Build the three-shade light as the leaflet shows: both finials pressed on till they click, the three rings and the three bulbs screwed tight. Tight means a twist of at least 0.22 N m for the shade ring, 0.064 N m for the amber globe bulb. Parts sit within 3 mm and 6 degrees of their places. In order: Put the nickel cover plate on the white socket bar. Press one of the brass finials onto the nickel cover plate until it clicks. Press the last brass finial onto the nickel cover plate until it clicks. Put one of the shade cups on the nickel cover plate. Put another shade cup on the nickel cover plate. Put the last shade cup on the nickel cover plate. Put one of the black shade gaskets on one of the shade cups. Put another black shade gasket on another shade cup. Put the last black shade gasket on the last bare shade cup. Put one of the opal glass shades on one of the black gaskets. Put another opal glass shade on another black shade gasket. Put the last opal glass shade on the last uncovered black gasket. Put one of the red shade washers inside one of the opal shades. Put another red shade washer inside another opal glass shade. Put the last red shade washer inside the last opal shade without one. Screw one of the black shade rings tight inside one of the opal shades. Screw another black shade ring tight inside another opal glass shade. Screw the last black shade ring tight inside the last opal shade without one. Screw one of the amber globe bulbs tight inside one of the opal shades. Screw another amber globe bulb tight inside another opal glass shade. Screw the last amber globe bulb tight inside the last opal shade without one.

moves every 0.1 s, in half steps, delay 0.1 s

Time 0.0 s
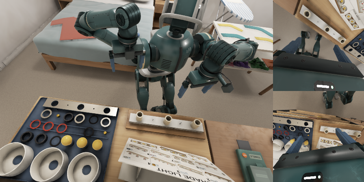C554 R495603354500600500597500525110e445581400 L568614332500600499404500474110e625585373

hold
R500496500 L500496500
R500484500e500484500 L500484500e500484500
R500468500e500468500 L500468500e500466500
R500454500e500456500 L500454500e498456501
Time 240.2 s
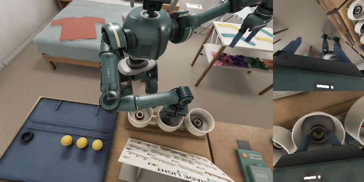C554 R554663325500600499400500508060e480618319 L631588392500600500412500453110e643566458

R500500498500392502500
R500500500500390500500
R498500500502390500500
R498500500502392502500
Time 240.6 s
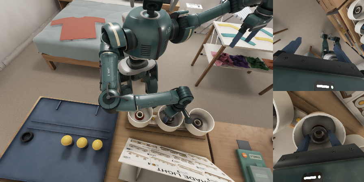C554 R554663325500600499425500433060e480615318 L631588392500600500412500453110e643566458

R500500498500392502500
R502500500500392502500
R500500500502390502500
R500498500502390502500
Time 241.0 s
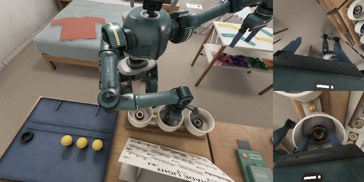C554 R554664324500600499496499400060e480613318 L631588392500600500412500453110e643566458

R500500500502392502500
R500500500502392502500
R500500500502392500500
R500500500502392500500
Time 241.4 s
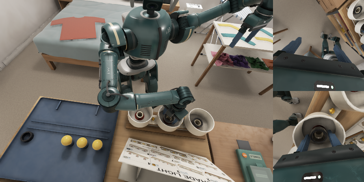C554 R554663325500600500569500428060e480611318 L631588392500600500412500453110e643567458

R500500500500390502500
R500500500500390502500
R500500500502392502500
R500500500502392502500
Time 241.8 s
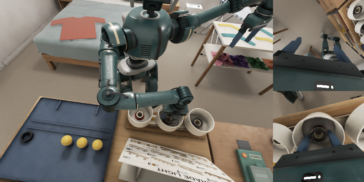C554 R554663325500600499600500501060e480609317 L631588392500600500412500453110e643566458

R500500500502390502500
R500500500502390502500
R500500500500398500500
R500500500500436500500
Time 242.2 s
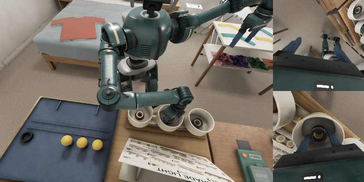C554 R554663324500600500569500573060e480608317 L631588392500600500412500453110e643567458

hold
hold
R500500500500500500500
hold
R500500500500500500486
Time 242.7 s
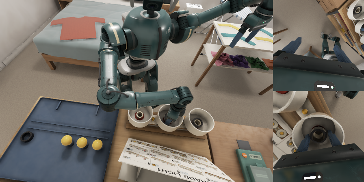C554 R554663325500600500546500589060e479607317 L631588392500600500412500453110e643567458

hold
hold
hold
R500500500500508500500
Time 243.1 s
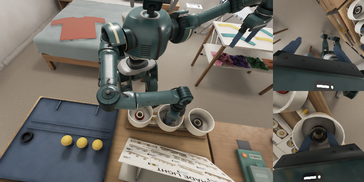C554 R554663324500600500546500589052e479607317 L631588392500600500412500453110e643566458

R500500500500546500494
R500500500500588498500
R500500500498610498500
R500500500498614498500
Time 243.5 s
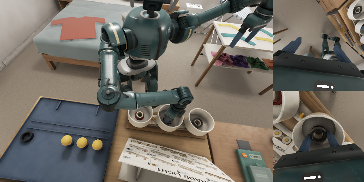C554 R554663324500600500572500569052e479608317 L631588392500600500412500453110e643567458

R500500500498614498500
R500500500498612498500
R500500500498612498500
R500500500498614498500
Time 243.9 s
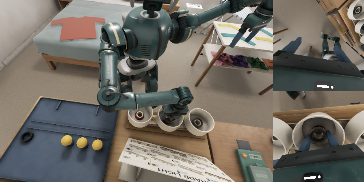C554 R554664324500600500600500493052e479610317 L631588392500600500412500453110e643566458

R500500500498614498500
R500500500498614498500
R500500500498614498500
R500500500496614496500
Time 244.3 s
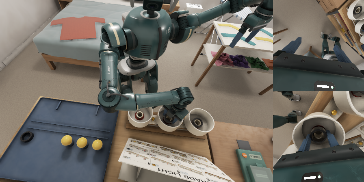C554 R554664324499600500561501421052e480612318 L631588392500600500412500453110e643566458

R500500500496612496500
R498500502496612498500e498504500
R498500502496614498500
R498500502498614498500
